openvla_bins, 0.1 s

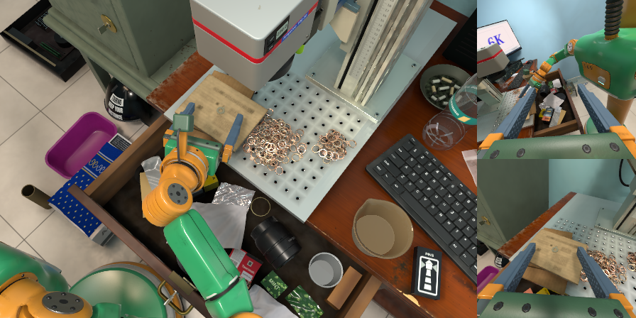R -44 -79 686, 23 -60 76, 97 24 -10, 80. L -371 -143 485, 69 72 3, -72 69 -8, 80. Camera 1439, -1 -40 -92

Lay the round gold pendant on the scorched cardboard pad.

126 132 123 128 128 128 255 128 128 128 128 128 128 255
